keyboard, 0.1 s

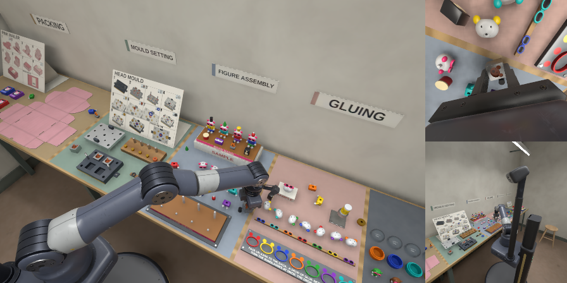R 150 906 471, 0 100 0, 19 0 -98, 36. Base. Camera 1736, 0 74 67, 100 0 0

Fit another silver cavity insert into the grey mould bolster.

> r5 x36
